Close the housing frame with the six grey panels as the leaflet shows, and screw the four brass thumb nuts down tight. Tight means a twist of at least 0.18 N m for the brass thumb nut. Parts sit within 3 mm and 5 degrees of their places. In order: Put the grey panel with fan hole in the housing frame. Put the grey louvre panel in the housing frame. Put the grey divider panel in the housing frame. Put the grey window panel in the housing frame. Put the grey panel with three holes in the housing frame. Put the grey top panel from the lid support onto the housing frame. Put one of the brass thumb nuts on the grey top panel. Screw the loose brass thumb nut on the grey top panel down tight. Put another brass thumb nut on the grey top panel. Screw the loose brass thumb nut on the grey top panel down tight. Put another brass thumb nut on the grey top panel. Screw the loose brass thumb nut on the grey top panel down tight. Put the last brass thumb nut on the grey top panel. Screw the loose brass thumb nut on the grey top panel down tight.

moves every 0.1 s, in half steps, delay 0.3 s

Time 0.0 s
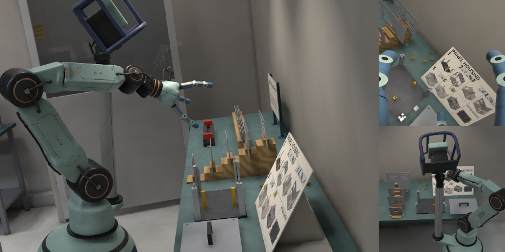C513 R494579671580550533539498408142t500418647i571541647m429541647e373535603

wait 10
B500501500
B499503501
B499505502
B498508503
B498511504
B497514505
B496517507
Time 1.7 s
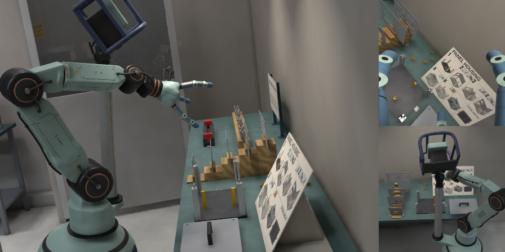C513 R494579672580550534540498408142t500418647i571541647m429541647e373535604

B496519508
B496521508
B495523508
B494525509
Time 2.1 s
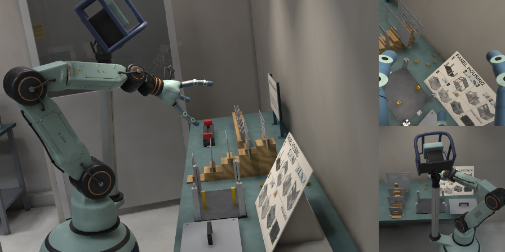C513 R494579680579550535541498409142t500418647i571541647m429541647e374535609

B494528511
B494530512
B493532512
B493533512
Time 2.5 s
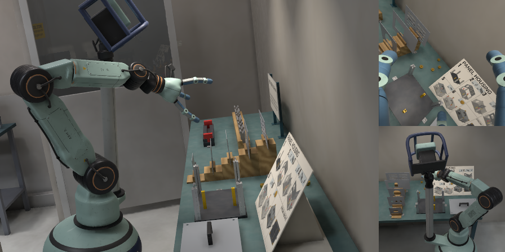C513 R495579692578550537544498410142t500418647i571541647m429541647e376535618

B492534513
B492535514
B492537514
B492538514
